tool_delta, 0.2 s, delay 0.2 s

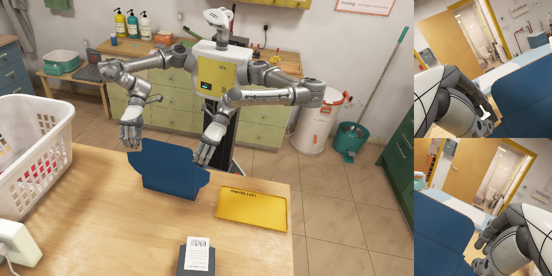R -231 678 788, 9 91 -40, -26 -36 -89, 14, tips 16 36 134, 25 65 135, 6 66 136, -11 66 131. L 18 677 719, -29 91 -30, 22 37 90, 13, tips 16 -36 135, 25 -65 135, 6 -65 135, -11 -66 131. Base. Camera 927, 4 63 78, 100 -7 0

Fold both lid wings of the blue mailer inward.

R502489525499501503501t500500500i500501500m500500500r500500500 L502511525499500499500t500501500m500499500r500500500 B500500500
